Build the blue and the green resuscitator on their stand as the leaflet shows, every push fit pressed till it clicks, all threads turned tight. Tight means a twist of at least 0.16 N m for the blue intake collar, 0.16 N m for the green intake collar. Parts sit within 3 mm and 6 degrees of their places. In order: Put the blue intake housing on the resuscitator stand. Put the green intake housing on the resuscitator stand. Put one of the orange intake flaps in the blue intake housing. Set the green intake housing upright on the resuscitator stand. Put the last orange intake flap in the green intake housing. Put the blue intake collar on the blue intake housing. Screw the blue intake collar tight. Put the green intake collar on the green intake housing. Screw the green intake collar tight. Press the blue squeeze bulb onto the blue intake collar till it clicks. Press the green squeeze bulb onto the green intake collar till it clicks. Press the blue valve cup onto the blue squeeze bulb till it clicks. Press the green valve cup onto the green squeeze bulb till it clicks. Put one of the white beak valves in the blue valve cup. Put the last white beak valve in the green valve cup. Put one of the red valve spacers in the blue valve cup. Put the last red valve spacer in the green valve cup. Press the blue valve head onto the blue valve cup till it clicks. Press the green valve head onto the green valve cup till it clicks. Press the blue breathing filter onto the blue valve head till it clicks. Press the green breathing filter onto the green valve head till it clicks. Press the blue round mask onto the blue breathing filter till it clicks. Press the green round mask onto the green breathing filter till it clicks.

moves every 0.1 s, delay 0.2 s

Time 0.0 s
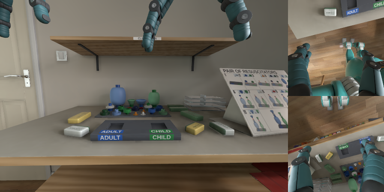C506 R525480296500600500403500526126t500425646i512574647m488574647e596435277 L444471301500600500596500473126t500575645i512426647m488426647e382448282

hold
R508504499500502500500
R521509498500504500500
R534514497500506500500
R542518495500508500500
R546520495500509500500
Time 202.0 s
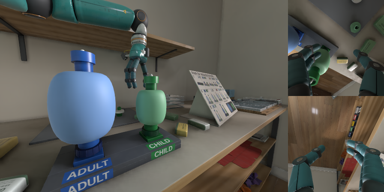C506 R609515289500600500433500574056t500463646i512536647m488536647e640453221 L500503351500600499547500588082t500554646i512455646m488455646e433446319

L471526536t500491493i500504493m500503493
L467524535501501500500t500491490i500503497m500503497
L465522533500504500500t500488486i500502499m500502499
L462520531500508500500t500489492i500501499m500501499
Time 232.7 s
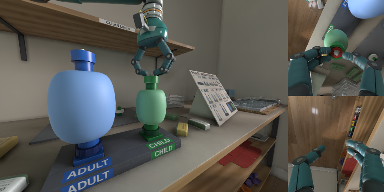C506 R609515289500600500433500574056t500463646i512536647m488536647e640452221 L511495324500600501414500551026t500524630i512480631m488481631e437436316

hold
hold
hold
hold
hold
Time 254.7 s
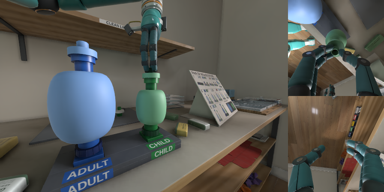C506 R609515289500600500433500574056t500463646i512536647m488536647e640452221 L511489325500600497527503596010t500514644i512486646m488487646e438442319

L500510500
L500513501t500473486i500522490m500523490
L500516501t500470483i500524489m500526488
L499519501t500467480i500527487m500528486
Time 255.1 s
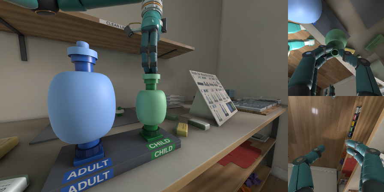C506 R609515289500600501433499574056t500463646i512536647m488536647e640453221 L511490325500600497527503596010t500514644i512486646m488487646e438443319

L499519501
hold
hold
L499512501
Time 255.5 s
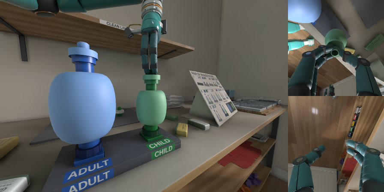C506 R609515289500600501433499574056t500463646i512536647m488536647e640453221 L512490325501600497527502596009t500513644i512486645m488488645e438443320

L499506501
L499500501
L499495500
L500495500
Lt500471483i500525488m500526487
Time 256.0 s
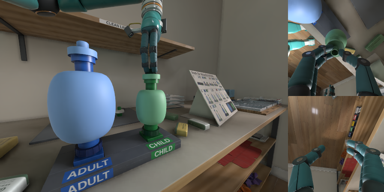C506 R609515289500600500433500574056t500463646i512536647m488536647e640453221 L511490325500600496527504596009t500513644i512486646m488487646e438443319

Lt500475487i500521491m500522490
hold
Lt500479490i500517493m500518493
L500501500t500492497i500506498m500506498
L500503500t500500499i500499500m500499500
Lt500501500i500498500m500498500
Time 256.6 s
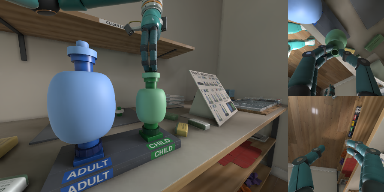C506 R609515289500600501433499574056t500463646i512536647m488536647e640452221 L511489325500600496527504596010t500514644i512486646m488487646e438442319

Lt500502499i500497499m500497499
Lt500503500i500497500m500497500
Lt500511500i500490500m500488500
Lt500511501i500490500m500487500
Lt500508501i500493500m500491500
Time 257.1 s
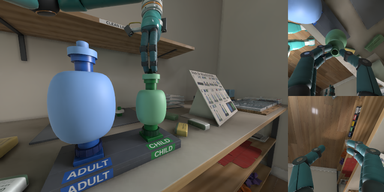C506 R609515289500600500433500574056t500463646i512536647m488536647e640452221 L511489325500600496527503596017t500517644i512482646m488484646e438443319

Lm500497500
hold
hold
L497485497
L493469493500501500500e496482492
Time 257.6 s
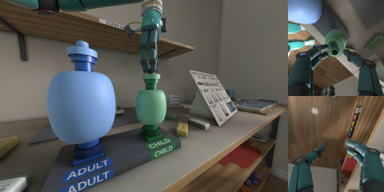C506 R609515289500600500433500574056t500463646i512536647m488536647e640452221 L511489325500600497527503596037t500528645i512474646m488473646e438443319

L483463485e486480489
L472465477500501500500
L463468474500502500500
L459472474
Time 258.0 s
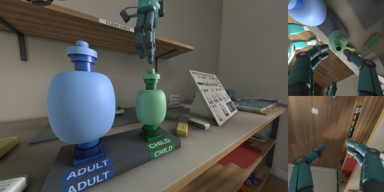C506 R609515289500600500433499574056t500463646i512536647m488536647e640452221 L507479322500600497528503596037t500528645i512474646m488473646e435437316

L454480477
L450488482
L447500489500501501500
L447513495500504501500
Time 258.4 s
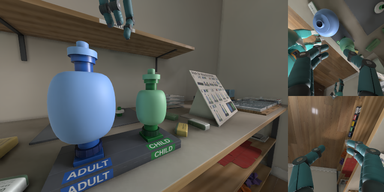C506 R609515289500600500433499574056t500463646i512536647m488536647e640453221 L490467311500600498530502596037t500528645i512473646m488473646e419433309

L452525500500508500500
L458534504500511500500
L463541506500514501500
L467545508500516501500
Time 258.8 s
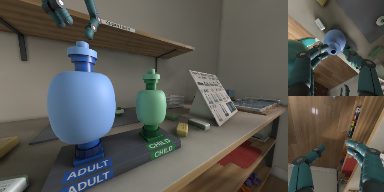C506 R609515289500600501433499574056t500463646i512536647m488536647e640453221 L467471308500600498535502593037t500528645i512473646m488473646e398440298

L469545512501516500500
L469543516501515500500
L469540522501514500500
L469537527501512500500
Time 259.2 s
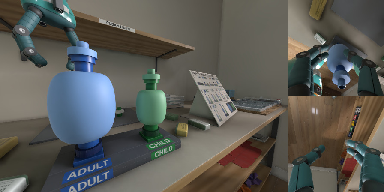C506 R609515289500600501433499574056t500463646i512536647m488536647e640453221 L452490312500600499556501583037t500528645i512473646m488473646e384448285

L467532532501509500500
L467528535501507500500
L467524537501505501500
L467521540500504501500
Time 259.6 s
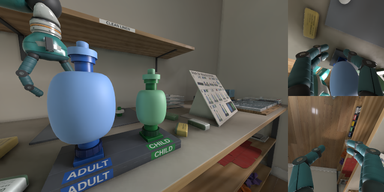C506 R609515289500600501433499574056t500463646i512536647m488536647e640453221 L438507323500600499570501572037t500528645i512473646m488473646e379450277

L467518542500502500500
L469515542501500500500
L474510536
L481507528501499500500e507502512
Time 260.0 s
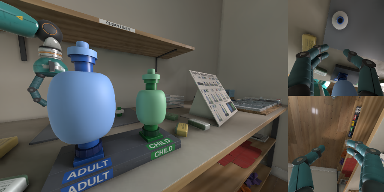C506 R609515289500600501433499574056t500463646i512536647m488536647e640453221 L423517341500600498574501568037t500528645i512473646m488473646e380452281

L490503516
L497500506
hold
hold
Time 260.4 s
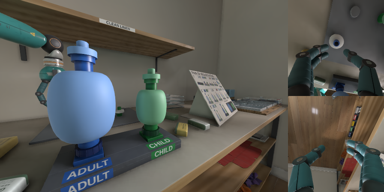C506 R609515289500600500433500574056t500463646i512536647m488536647e640452221 L414520353500600499573500568037t500528645i512473646m488473646e382453286

hold
L500510502t500495500i500504500m500505500
L499520504
L499522503t500495500i500504500m500505500
